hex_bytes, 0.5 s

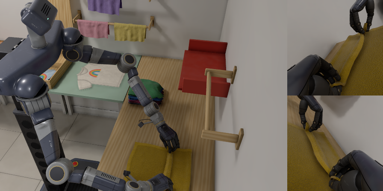R 87 1149 692, 30 93 21, 76 -36 54, 6, tips 13 39 125, 21 59 126, 3 61 126, -14 64 123, -30 63 111. L 134 1152 915, 21 93 -29, -54 36 76, 9, tips 15 -36 123, 22 -60 126, 3 -60 125, -14 -61 123, -27 -79 112. Base. Camera 1982, 0 64 77, 100 0 0

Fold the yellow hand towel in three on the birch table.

80076E7E38BB81181891B7FC7D67F48018337F681082D7FD8198187F881A8327F880B8857E37607F680793E7FE8177FD7ED7D37F680D7BA80280B7D37EF7F87F0800800800800
